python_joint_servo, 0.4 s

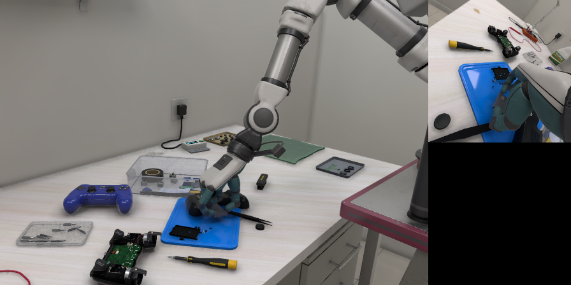R joints -22 48 31 119 -5 -12 -36, 601 359 18, 0 0 -100, 19 98 0, 18, tips 17 23 107, 17 68 107, 6 44 63, -10 42 56. Camera 69 891 427, 69 -66 -30, -68 -73 4
arm.servo_j([-0.383, 0.839, 0.538, 2.080, -0.090, -0.217, -0.632])
arm.gripper.move(0.018)
arm.move_thumb(0.017, 0.023, 0.107)
arm.move_index(0.017, 0.068, 0.107)
arm.move_middle(0.006, 0.044, 0.063)
arm.move_ring(-0.010, 0.042, 0.056)

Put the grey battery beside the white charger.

arm.servo_j([-0.371, 0.791, 0.557, 2.088, -0.083, -0.179, -0.619])
arm.gripper.move(0.003)
arm.move_thumb(0.017, 0.027, 0.105)
arm.move_index(0.018, 0.062, 0.105)
arm.move_ring(-0.010, 0.041, 0.056)
